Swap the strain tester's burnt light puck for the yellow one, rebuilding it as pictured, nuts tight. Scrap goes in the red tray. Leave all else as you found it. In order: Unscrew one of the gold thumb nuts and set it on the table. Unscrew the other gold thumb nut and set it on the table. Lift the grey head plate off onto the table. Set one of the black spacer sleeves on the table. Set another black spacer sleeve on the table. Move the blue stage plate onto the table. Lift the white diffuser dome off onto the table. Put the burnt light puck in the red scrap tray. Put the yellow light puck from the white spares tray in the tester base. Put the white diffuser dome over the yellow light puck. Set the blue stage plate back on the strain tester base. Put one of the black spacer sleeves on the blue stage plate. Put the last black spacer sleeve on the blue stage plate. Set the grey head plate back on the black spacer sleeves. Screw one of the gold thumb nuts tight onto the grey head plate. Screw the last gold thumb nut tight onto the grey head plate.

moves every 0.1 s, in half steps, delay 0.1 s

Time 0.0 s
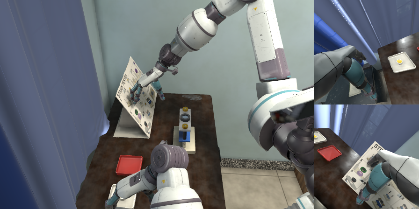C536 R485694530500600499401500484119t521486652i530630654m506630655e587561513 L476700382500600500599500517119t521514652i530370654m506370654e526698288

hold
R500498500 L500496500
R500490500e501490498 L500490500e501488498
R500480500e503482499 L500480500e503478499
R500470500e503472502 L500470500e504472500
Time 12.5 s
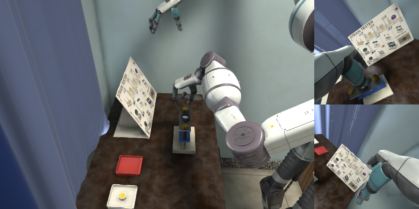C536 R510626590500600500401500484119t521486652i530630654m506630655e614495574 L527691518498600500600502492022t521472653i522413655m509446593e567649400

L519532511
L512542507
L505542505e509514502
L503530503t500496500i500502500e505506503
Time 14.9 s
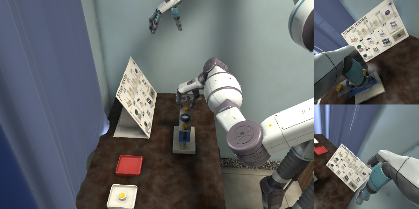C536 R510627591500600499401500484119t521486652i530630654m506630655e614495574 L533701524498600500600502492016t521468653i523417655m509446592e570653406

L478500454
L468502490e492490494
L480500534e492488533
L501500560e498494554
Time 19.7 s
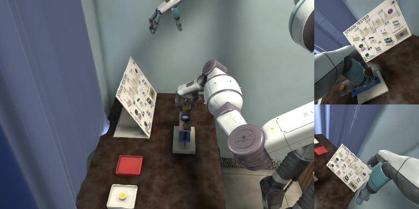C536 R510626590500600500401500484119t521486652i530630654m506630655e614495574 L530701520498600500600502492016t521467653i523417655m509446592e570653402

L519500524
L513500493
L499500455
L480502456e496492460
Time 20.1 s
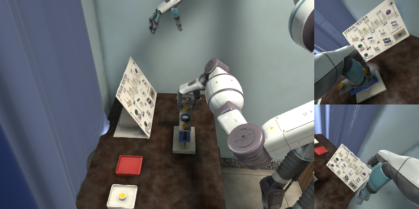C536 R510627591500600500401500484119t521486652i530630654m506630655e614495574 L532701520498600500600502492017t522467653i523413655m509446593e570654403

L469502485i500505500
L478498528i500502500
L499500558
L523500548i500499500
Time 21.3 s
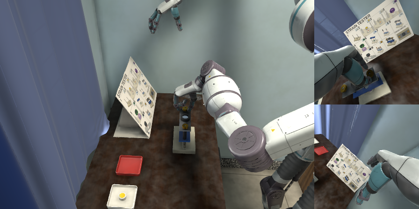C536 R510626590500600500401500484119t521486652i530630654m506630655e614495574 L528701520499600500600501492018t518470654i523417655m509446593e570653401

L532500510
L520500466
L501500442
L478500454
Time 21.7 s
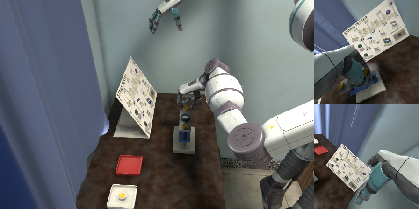C536 R510626591500600500401500484119t521486652i530630654m506630655e614495574 L532701520498600500600502492018t521467654i523413656m509446593e570654404

L468500490i500505499
L480500534e490488534
L500502558i500500499
L522500546i500499500
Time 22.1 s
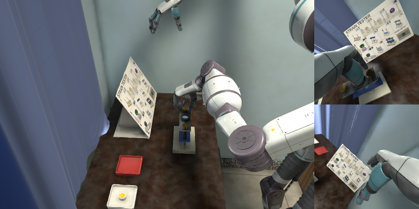C536 R510626590500600500401500484119t521486652i530630654m506630655e614495574 L528701520499600500600501492018t518470654i523418655m509446593e569653401

L530498511
L520500466
L501500442e500500444
L478500456
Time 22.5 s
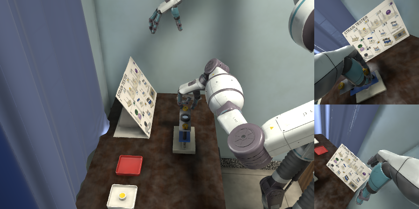C536 R510626591500600500401500484119t521486652i530630654m506630655e614495574 L532701520498600500600502492018t521467654i523413656m509446593e570654404

L468502490i500505499
L479500532
L499500558i500501500
L522500546e500498539
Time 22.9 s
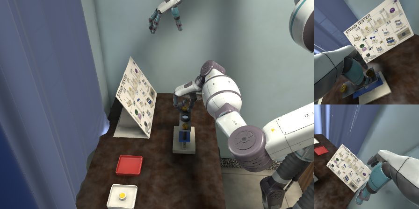C536 R510626590500600500401500484119t521486652i530630654m506630655e614495574 L528701520499600500600501492019t518471654i523417655m509446593e570653401

L532500510
L520500466
L501500442
L478500456
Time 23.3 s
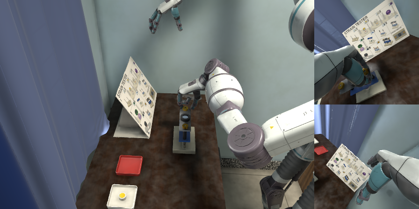C536 R510626591500600500401500484119t521486652i530630654m506630655e614495574 L532701520498600500600502492018t521467654i523413656m509446593e570653403

L470500489
L479500532e492488531
L499502558
L522500546
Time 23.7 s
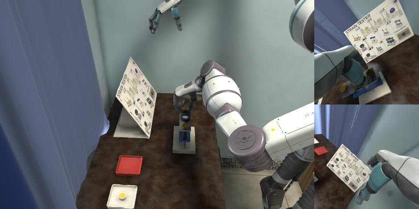C536 R510626590500600500401500484119t521486652i530630654m506630655e614495574 L528701520499600500600501492019t518470654i523417655m509446593e569653401

L532500512
L520500466
L500498442e498498445
L478500454
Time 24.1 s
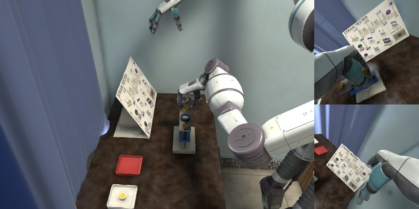C536 R510626591500600499401500484119t521486652i530630654m506630655e614495574 L532701520498600500600502492018t521467654i523413656m509446593e570654404

L470502489
L479500532
L499500558
L522500546
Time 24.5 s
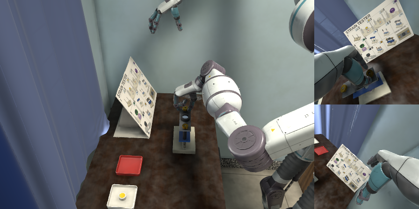C536 R510626590500600500401500484119t521486652i530630654m506630655e614495574 L528701520499600500600501492019t518470654i523417655m509446593e569653401

L532500512e502502508
L521500468e500500467
L500498442e500500444
L478500454e498496459
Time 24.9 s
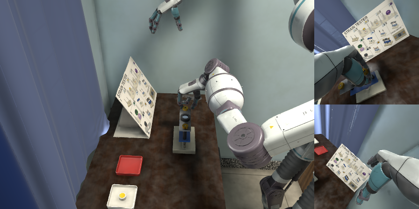C536 R510626591500600500401500484119t521486652i530630654m506630655e614495574 L532701520498600500600502492018t521467654i523413656m509446593e570653404

L470502487
L479500532
L499500558
L522500546
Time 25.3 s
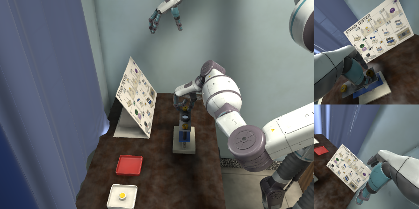C536 R510626590500600500401500484119t521486652i530630654m506630655e614495574 L528701520499600500600501492019t518470654i523417655m509446593e569653401

L532500512e502504508
L521502468e500502469
L500498442e501500446
L478500454e500496459
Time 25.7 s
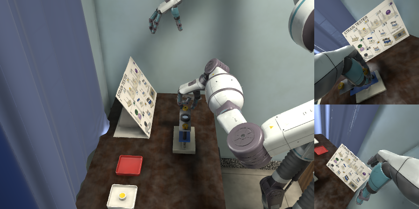C536 R510626591500600499401500484119t521486652i530630654m506630655e614496574 L532701520498600500600502492018t521467654i523413656m509446593e570653404

L470502487
L479500532
L499500558
L522500546
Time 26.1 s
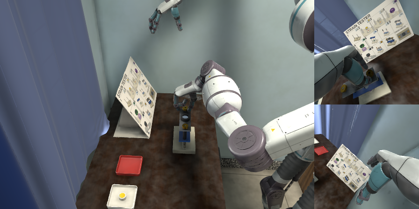C536 R510626590500600500401500484119t521486652i530630654m506630655e614495574 L528701520499600500600501492019t518470654i523417655m509446593e569653401

L532500512e502502508
L521500468
L500498442
L480500454
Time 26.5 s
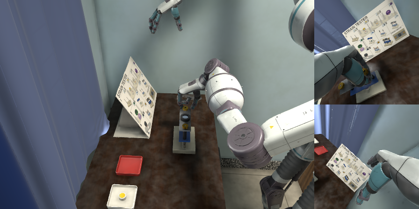C536 R510626591500600500401500484119t521486652i530630654m506630655e614495574 L532701520498600500600502492017t521467654i523413656m509446593e570653404

L470502487
L479500532e492490533
L497502559e494490555
L504500548e497496544
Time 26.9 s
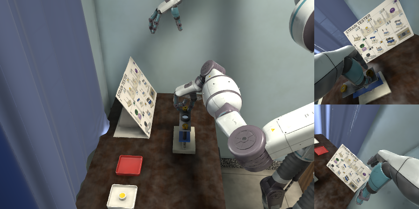C536 R510626590500600500401500484119t521486652i530630654m506630655e614495574 L528701520499600500600501492018t518470654i523417655m509446593e569653401

hold
L498500501
hold
hold
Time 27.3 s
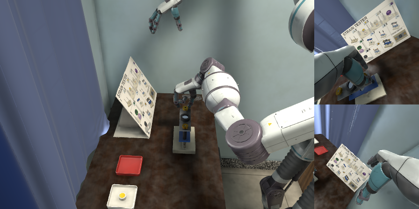C536 R510626590500600500401500484119t521486652i530630654m506630655e614495574 L528701524499600500600501492016t521467654i523417655m509446593e569652407

hold
L518500499
L533500491
L522500465
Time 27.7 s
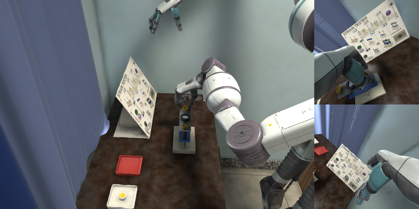C536 R510626591500600500401500484119t521486652i530630654m506630655e614495574 L531701524499600500600501492016t522467654i523417655m509446593e569652406

L500500444
L478502456e496492462
L470502489
L477498533
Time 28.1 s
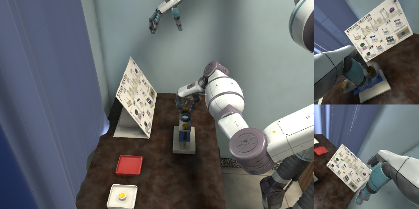C536 R510626590500600500401500484119t521486652i530630654m506630655e614496574 L530701516498600501600502492016t522467654i523416655m509446593e570653398

L499500558
L522500546
L532500510t502495499e502502508
L522502465t500499500
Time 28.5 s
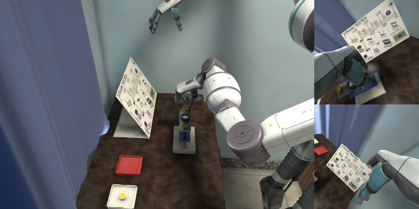C536 R510626591500600500401500484119t521486652i530630654m506630655e614495574 L531701524499600500600501492016t521468654i523417655m509446593e570653406

L499498440
L478500456
L469502492i500504499
L480500534e492488533
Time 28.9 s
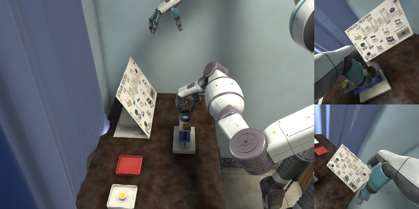C536 R510626590500600500401500484119t521486652i530630654m506630655e614496574 L530701516498600501600502492016t521467654i523416655m509446593e570653398

L501502560
L522500546
L531500508t502496499i500499500
L520498464
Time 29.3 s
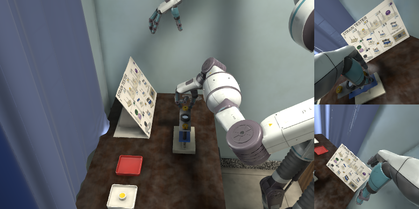C536 R510627591500600500401500484119t521486652i530630654m506630655e614495574 L531701525499600500600501492016t521468654i523417655m509446593e569653406

L502498444e499500447
L491500471i500502500
L487502512t500501500i500505499
L490498523i500502500
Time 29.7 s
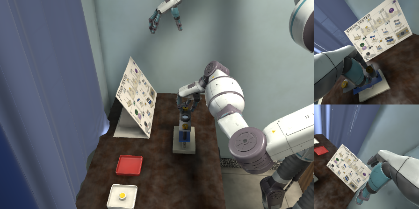C536 R510626589500600500401500484119t521486652i530630654m506630655e614496574 L531701517498600501600502492015t522466653i523416655m509446593e570653399

hold
hold
Lt500499500i500501500
L501500496t500496500i501505500
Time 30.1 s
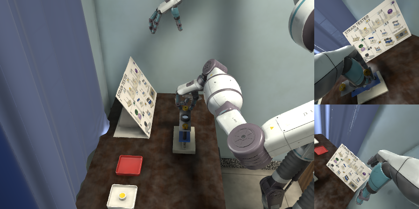C536 R510626591500600500401500484119t521486652i530630654m506630655e614495574 L530701520499600500600501492015t521467653i523417655m509446593e569653402

hold
Lt500496500i501505500
L501502502t500501500i500501500
Lt500496499i500506498m500500499
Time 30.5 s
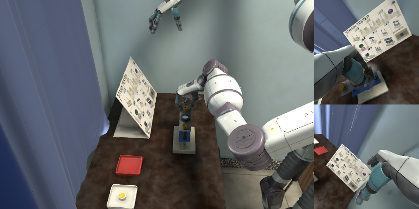C536 R510626590500600500401500484119t521486652i530630654m506630655e614495574 L530701520498600500600502492011t521464653i524420655m509446593e569653402

Lt501491498i501511497m500500496
Lt501488497i502513496
Lm500500496
Lt501489497i502513496m500500496
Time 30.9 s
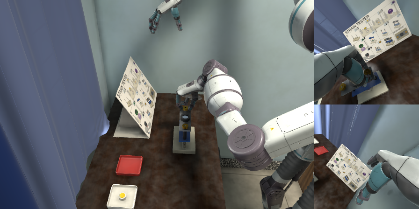C536 R510626590500600500401500484119t521486652i530630654m506630655e614495574 L530701520498600500600502492009t521463653i523421655m509446589e569653402

Li502513497m500500496
Lm500500496
L500498500m500500496
L498498501t501491498i501512497m500500496
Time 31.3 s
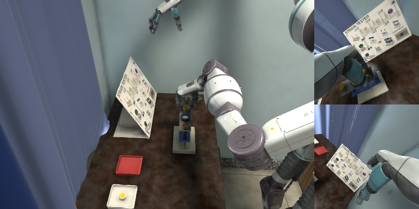C536 R510626590500600500401500484119t521486652i530630654m506630655e614495574 L530701520498600500600502492009t521462653i524421655m509446584e570653402

Lt501492498i501510497m500500496
L500496500t501495499i500506498m500499497
Lt502496499i501505499
L500496500m500499500
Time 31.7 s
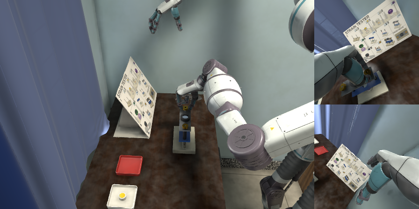C536 R510626590500600500401500484119t521486652i530630654m506630655e614495574 L530701520498600500600502492010t521464653i523422655m509445579e569653402

L500496500t501495499m500500501
L500494500
L500492500
L500488500
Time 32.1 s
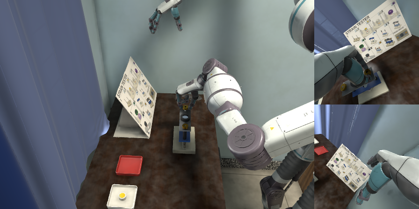C536 R510626590500600500401500484119t521486652i530630654m506630655e614495574 L530700520498600500600502492010t521464653i524421655m509445580e569653402

L499476498
L500466492
L500464467e490480470
L500472438e493484440
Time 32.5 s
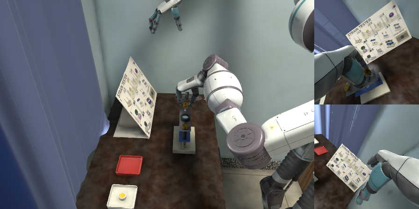C536 R510626590500600500401500484119t521486652i530630654m506630655e614495574 L530694518498600500600502492011t521464653i524421655m509445580e568651401

L500486411t501494499e503494415
L500502397t501493498i501507498e513500399
L499506391t501491498i501509497m500500499e520498394
L499508391t501490498i501510497e524496393
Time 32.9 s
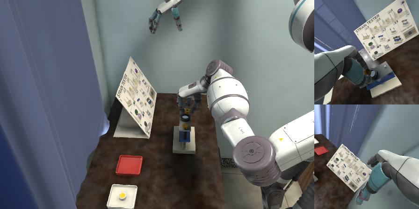C536 R510626590500600500401500484119t521486652i530630654m506630655e614496574 L530692499498600501600502492010t521464653i524422655m509445580e569649384

L501518392t501492498i501508498m500499499e531498395
L500526397t501490498i501509498e537498397
L499538401t501491498i501508498e544500406
L499554407t501495499i501505499e548506413
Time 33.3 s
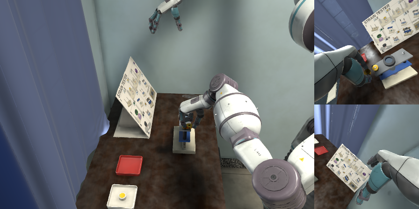C536 R510626590500600500401500484119t521486652i530630654m506630655e614495574 L531696476498600501600502492010t521463653i523422655m509444579e576649361

L501568415t501495499e550512423
L498574422m500501501e550512431
L499576424e550510439
L499580426e551510443
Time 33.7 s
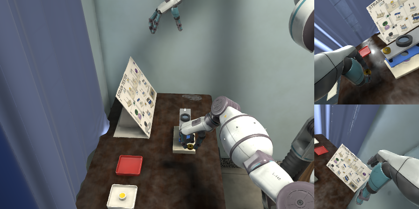C536 R510626590500600500401500484119t521486652i530630654m506630655e614496574 L531711458499600500600501492010t521464653i524421655m509444579e587651345

L500578428t501494498i501507498e551510448
L499576434500502500500t501494499i501506499e547510457
L500574451t501495499i500505499e536514472
L501570471t501494499e526518489
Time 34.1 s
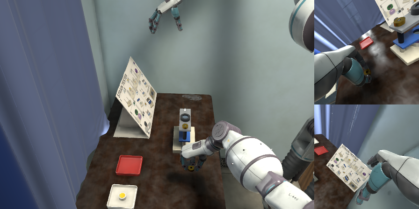C536 R510626590500600500401500484119t521486652i530630654m506630655e614495574 L531728443499600500600501491010t521464653i524422655m509445580e598653334

L501556487t501493499i501507498e516518500
L499538498t501491498i501509497m500499499e510514506
L501520502t501490498i501510497e505508505
L500508500t501494499i501505499e502504501
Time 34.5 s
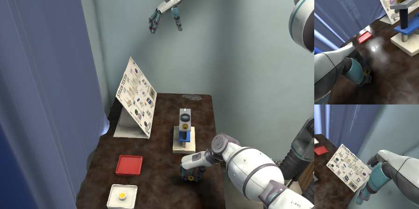C536 R510626590500600500401500484119t521486652i530630654m506630655e614495574 L531739440499600500600501491010t521464653i523422655m509444579e601656333

Le502502499
Lt501495499m500501501
Lt501494498i500507498
Lt501492498i501508498
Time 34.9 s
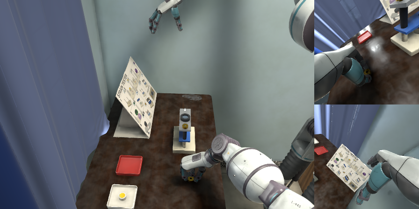C536 R510626590500600500401500484119t521486652i530630654m506630655e614495574 L531739440499600500600501491010t521464653i524421655m509445579e602657333

Lt501494498i501507498m500500499
Lt500498500i500502500
L500500500t500500501i500499500m500499500
Lt500501500
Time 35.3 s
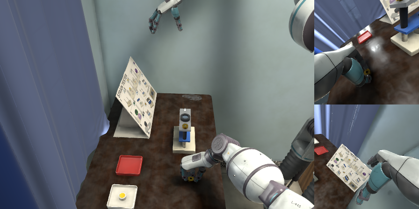C536 R510626590500600500401500484119t521486652i530630654m506630655e614495574 L531739440499600500600501491011t521464653i523421655m509445579e602657333

Lt500501500i500499500m500500501
Lt500502500i500499500
L502498499t500504500i500497500
L502484499t500508500i499492500m500501504
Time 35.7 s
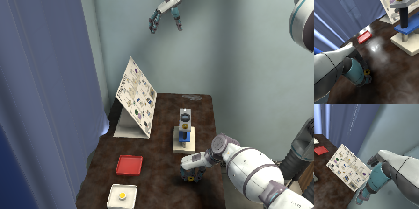C536 R510626590500600500401500484119t521486652i530630654m506630655e614495574 L531739440499600500600501491013t521465653i523419655m509445580e602657333

L500466500m500500507
L498446507t500504500m500501509e484478496
L499432519i500499500m499500507e476476502
L496426540t501499500m499500506e466482519
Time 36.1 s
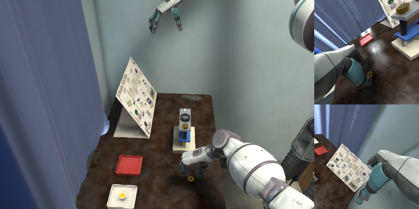C536 R510626590500600500401500484119t521486652i530630654m506630655e614495574 L531730441498600500600502491023t521472653i522412655m509446588e601654332

L497428559m500500503e456488536
L495426569m500500502e450490548
L496428573m500500501e448490555
L494428574e448490561
